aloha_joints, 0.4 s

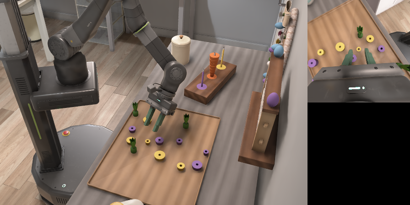R joints 36 52 86 -38 61 -46, 365 -432 87, -47 -33 -82, -57 82 0, 36. Torso joints 412. Base. Camera 229 -1293 934, 13 76 -64, 98 -18 -1
[0.624, 0.902, 1.503, -0.663, 1.067, -0.803, 0.33, 0.412, 0.000, 0.000, 0.000]

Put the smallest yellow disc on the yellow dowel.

[0.672, 0.971, 1.477, -0.661, 1.051, -0.752, 0.33, 0.412, 0.000, 0.000, 0.000]
